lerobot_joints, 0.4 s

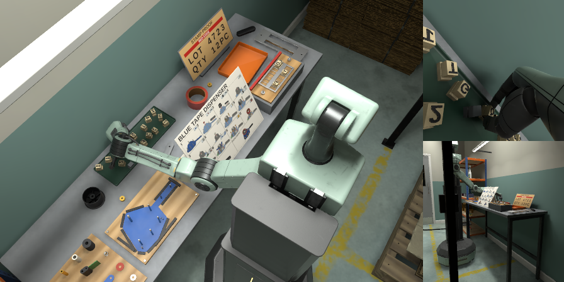R joints -103 44 51 -39 -67 20, 45 754 883, 46 -3 -89, 16 98 6, 8, tips 19 36 148, 21 73 150, 8 52 88, -13 49 79. Torso joints 650. Base. Camera -426 -34 2296, 40 29 -87, 55 -84 -2
{"j1.pos": -102.7, "j2.pos": 43.8, "j3.pos": 51.0, "j4.pos": -39.2, "j5.pos": -66.5, "j6.pos": 20.5, "grip.pos": 7, "thumb_x.pos": 19.5, "thumb_y.pos": 35.9, "thumb_z.pos": 148.5, "index_x.pos": 21.1, "index_y.pos": 73.3, "index_z.pos": 150.1, "middle_x.pos": 8.0, "middle_y.pos": 52.4, "middle_z.pos": 88.1, "ring_x.pos": -13.3, "ring_y.pos": 48.7, "ring_z.pos": 78.6, "t1.pos": 650.0, "forward.pos": 0.0, "left.pos": 0.0, "turn_left.pos": 0.0}

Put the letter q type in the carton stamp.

{"j1.pos": -102.5, "j2.pos": 43.6, "j3.pos": 58.1, "j4.pos": -37.4, "j5.pos": -71.8, "j6.pos": 15.7, "grip.pos": 0, "thumb_x.pos": 20.5, "thumb_y.pos": 49.2, "thumb_z.pos": 145.5, "index_x.pos": 23.0, "index_y.pos": 60.2, "index_z.pos": 146.3, "middle_x.pos": 8.0, "middle_y.pos": 52.4, "middle_z.pos": 81.4, "ring_x.pos": -13.3, "ring_y.pos": 48.7, "ring_z.pos": 73.3, "t1.pos": 650.1, "forward.pos": 0.0, "left.pos": 0.0, "turn_left.pos": 0.0}
